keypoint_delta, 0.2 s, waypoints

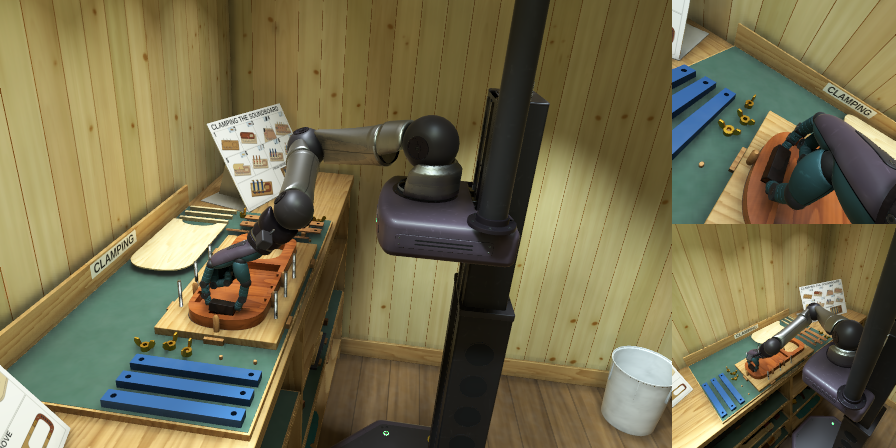R -199 569 878, -11 98 -16, -99 -8 14, 29, tips 15 16 124, 15 76 125, 6 45 63, -10 42 56, -22 42 51. Base. Camera 647, 2 41 91, 100 -5 0

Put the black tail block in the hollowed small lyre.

R495501502497498499526505495t501514498i501486498m500500500r500500500l500500500
